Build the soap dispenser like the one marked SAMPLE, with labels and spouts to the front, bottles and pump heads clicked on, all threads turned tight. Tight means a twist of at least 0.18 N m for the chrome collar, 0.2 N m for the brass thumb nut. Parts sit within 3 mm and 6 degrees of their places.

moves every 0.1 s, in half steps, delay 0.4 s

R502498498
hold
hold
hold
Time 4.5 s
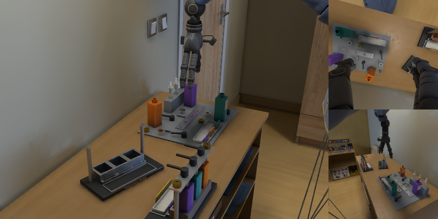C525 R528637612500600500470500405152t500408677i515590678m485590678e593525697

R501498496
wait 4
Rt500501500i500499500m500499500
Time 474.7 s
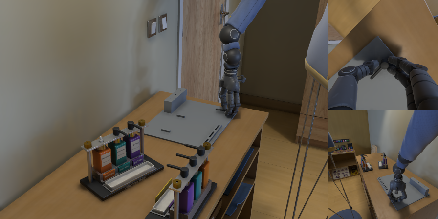C525 R576704677499600501535501406021t500478677i515522678m485522678e634541730

Rt500502499i500500499m500498499
Rt500512496i500495497m500491497
Rt500519492i500490495m500486495
Ri500488495m500485494
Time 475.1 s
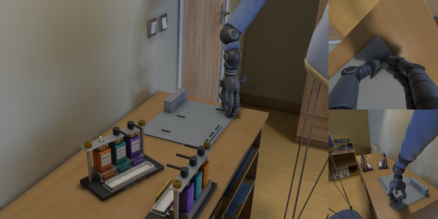C525 R576704677499600501535501406015t500481677i515518678m485519679e634541730

hold
hold
R500476498500496500500
R498450498500488500500
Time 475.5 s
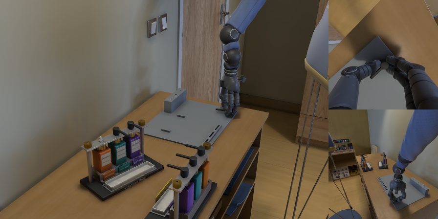C525 R576704677499600500535501406012t500484676i515517677m485518678e634541730

R497424493500478500500
R492406487500468500500t500518492i500486495m500484494
R485400480500464500500t500520491i500485494m500482493
R476402470500462500500t500522489i500483493m500480492
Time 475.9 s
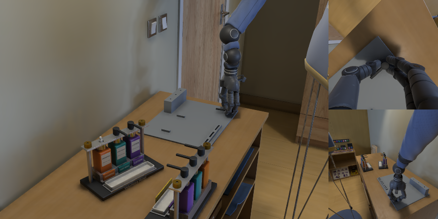C525 R576703677499600500536501407011t500484676i515517677m485518678e635541730

R465410460502462498500
R458418453502464498500
R450428444500464498500
R443438435500462498500
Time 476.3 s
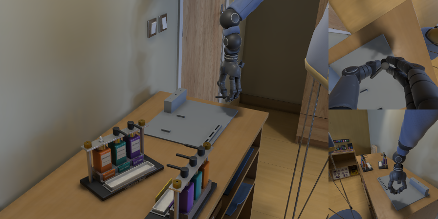C525 R574684675499600500555501417010t500484676i515516677m485518678e646537731

R440448428500462498500
R436458426500462500500
R434468425500462500500
R435474423500464498500e382500478
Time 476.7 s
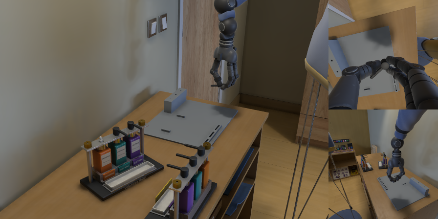C525 R565666665499600500576501435010t500484676i515516677m485517678e640537731

R433480421500464498500
R427484418500460500500
R431492419500462500500
R433494421498464502500
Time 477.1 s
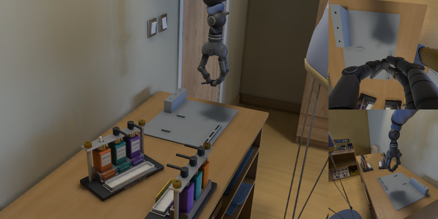C525 R551657650499600500592501460010t500484676i515516677m485517678e617540728

R435496421498464502500
R433496421500464500500e395476446
R433498421500464500500e392458437
R431496421500464502500
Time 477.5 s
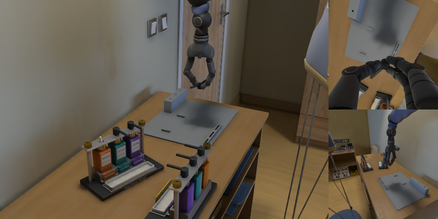C525 R535654632501600500599500488010t500484676i515516677m485517678e589540720

R433496423500462502500e415478435
R434496425498462502500e421482432
R433496423498464500500e427494434
R433496423500464500500e429500433
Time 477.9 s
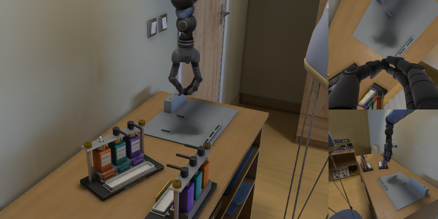C525 R520654615501600500599499516010t500484676i515516677m485517678e564536706

R433496421500464502500e433494431
R433496421498464502500
R433496421498464502500
R433496423500464502500
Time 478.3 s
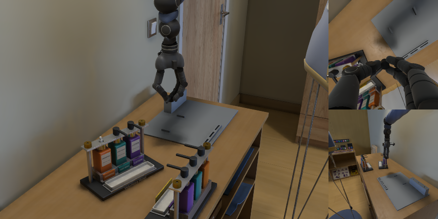C525 R504654598502600499590499543010t500484676i515516677m485517678e545532690

R433496423500464502500
R435498423498464502500e452496418
R433498421498462502500
R433494421499464504500
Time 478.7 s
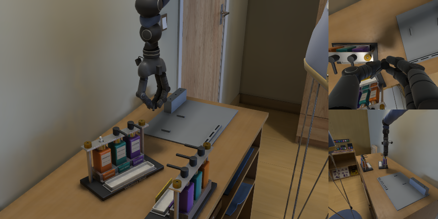C525 R488654581502600499575499566010t500484676i515516677m485517678e530531673

R433494421499464504500
R433496423498464502500
R434502425498464502500
R439510432500466502500
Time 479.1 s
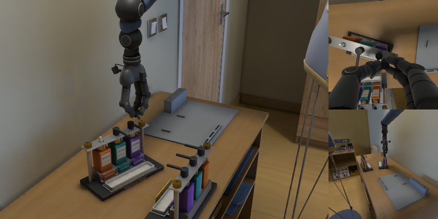C525 R473654564502600499553500585010t500484676i515516677m485517678e518529654

R461522452500474502500
R483528475500484502500
R497518493
R502506500
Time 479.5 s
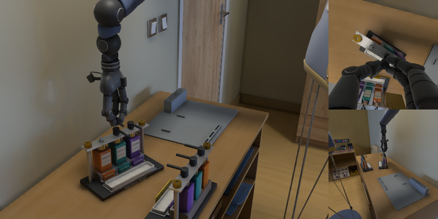C525 R457654548502600499527501596010t500484676i515516677m485517678e510529634

R504500501500500502500
hold
hold
hold
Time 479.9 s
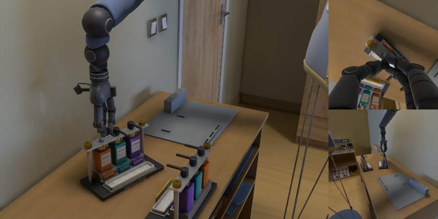C525 R451659541503600499513501599010t500484676i515516677m485517678e507531624

hold
R502496498
Rt500521490i500483493
hold
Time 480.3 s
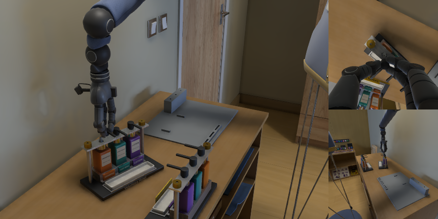C525 R451659541502600499513501599010t500484676i515516677m485517678e507532624

hold
R500498498
R494498497500498500500
R492496497e494498489
R492496499502498500500
R490496499
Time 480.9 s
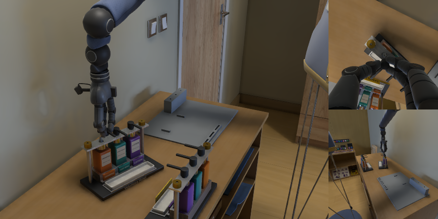C525 R451659541502600499513501599010t500484676i515516677m485517678e507532624

R492500499500498500500
R490496499500498502500
R494500499
R498504498
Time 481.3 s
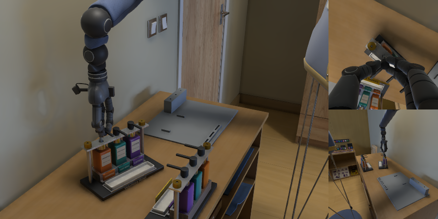C525 R449659541502600499512500599010t500484676i515516677m485517678e506530623

R502506498
R503506496
R503506496
R502506498
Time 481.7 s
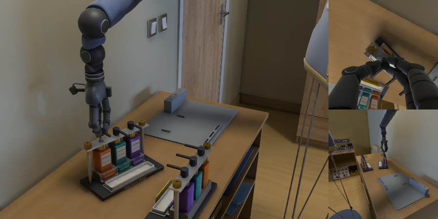C525 R447659541501600499511501599010t500484676i515516677m485517678e506531622

R504506499
R504508499
R502510498
R502498498
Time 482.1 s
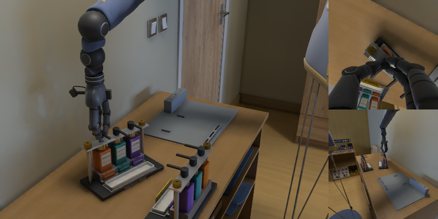C525 R447662541501600499511500599010t500484676i515516677m485517678e506532621

hold
hold
hold
hold
